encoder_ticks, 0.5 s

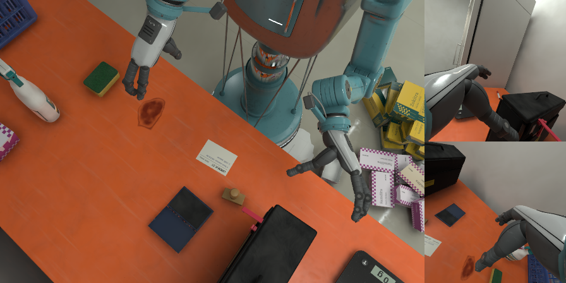R joints 103 11 -76 91 -118 97 -106, 518 1 1211, 0 0 -100, 100 0 0, 96, tips 15 -12 123, 21 106 124, 4 106 125. L joints 7 15 5 135 -33 -71 97, 487 403 1134, 92 8 -39, -4 -96 -28, 96, tips 15 29 113, 21 -122 113, 4 -123 115. Torso joints 376. Camera 732 325 1842, -26 -22 -94, -65 76 0
3218,2178,1187,3078,703,3157,837,96,15,-12,123,21,106,124,4,106,125,2124,2217,2100,3582,1675,1244,3150,96,15,29,113,21,-122,113,4,-123,115,376

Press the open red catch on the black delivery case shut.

3217,2178,1187,3078,703,3156,838,96,15,-12,123,21,106,124,4,106,125,2160,2153,1982,3486,1394,1184,3457,96,15,29,113,21,-122,113,4,-123,115,376
